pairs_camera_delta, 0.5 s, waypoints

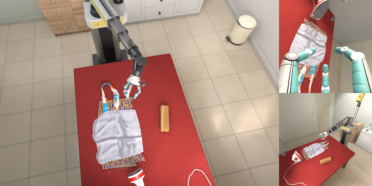R -70 19 1354, -30 93 22, -91 -22 -34, 60, tips 0 -38 147, 33 19 147, -33 19 147. Camera 1603, 1 -45 -89

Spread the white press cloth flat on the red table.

position x=-1 y=+58 z=+116 rotation rx=+1.0 ry=+0.3 rz=-0.2 grip=+1 thumb thumb_x=+0 thumb_y=+0 thumb_z=+0 index index_x=+0 index_y=+0 index_z=+0 middle middle_x=+0 middle_y=+0 middle_z=+0
